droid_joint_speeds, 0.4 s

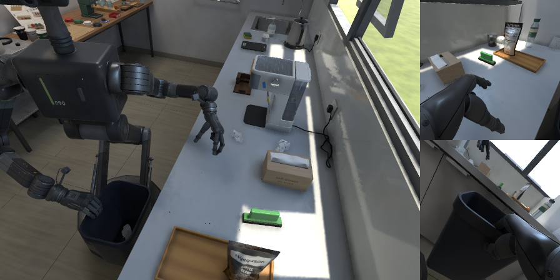R joints 18 30 -65 101 -108 28 128, 266 59 682, 5 42 -91, 11 90 42, 0, tips 14 38 124, 21 54 125, 2 53 125, -13 55 120, -27 61 108. L joints -52 -2 85 130 90 -69 7, 73 490 901, 46 -34 -82, -63 -78 -3, 94, tips 15 8 124, 24 -101 126, 6 -102 126, -10 -41 65, -21 -39 60. Torso joints 279. Base. Camera 764 475 1583, -73 3 -68, -2 100 7

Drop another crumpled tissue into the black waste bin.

[0.00, 0.00, 0.00, -0.01, 0.02, 0.00, -0.02, 1.00, 0.000, 0.000, 0.000, 0.000, 0.000, 0.000, 0.000, 0.000, 0.000, -0.001, -0.004, -0.003, 0.000, 0.000, 0.000, 0.30, -0.25, 0.57, -0.26, -0.17, -0.26, -0.04, 0.03, 0.000, 0.000, 0.000, 0.000, 0.000, 0.000, 0.000, 0.000, 0.000, 0.000, 0.000, 0.000, 0.000, 0.000, 0.000, 0.003, 0.000, 0.000, 0.000]
